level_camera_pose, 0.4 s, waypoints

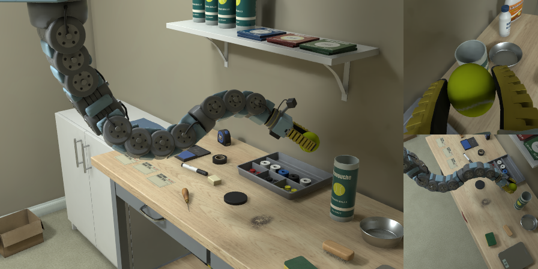R 340 623 1512, 85 52 -10, -12 0 -99, 57. Base. Camera 887, -1 36 93, 100 1 0
R585656628585552490488500401057 B500500500

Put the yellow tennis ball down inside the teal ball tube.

R601656626585552489488500401056
